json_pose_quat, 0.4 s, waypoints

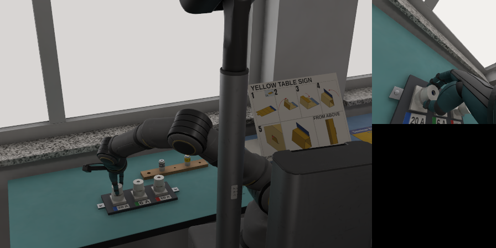R 416 353 55, -1 1 -100, 95 -30 -1, 24, tips 12 20 104, 25 56 105, 7 58 106. Base. Camera -775 436 792, 89 -23 -40, -25 -97 -1
{"arm": {"position": [0.416, 0.353, 0.055], "rotation": [0.007, -0.808, -0.590, 0.003], "gripper": 0.024, "thumb": [0.012, 0.020, 0.104], "index": [0.025, 0.056, 0.105], "middle": [0.007, 0.058, 0.106]}, "base": [0.000, 0.000, 0.000]}

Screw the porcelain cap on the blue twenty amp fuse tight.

{"arm": {"position": [0.416, 0.354, 0.055], "rotation": [-0.002, -0.940, -0.340, 0.002], "gripper": 0.008, "thumb": [0.019, 0.061, 0.084], "index": [0.017, 0.035, 0.097], "middle": [0.005, 0.037, 0.096]}}
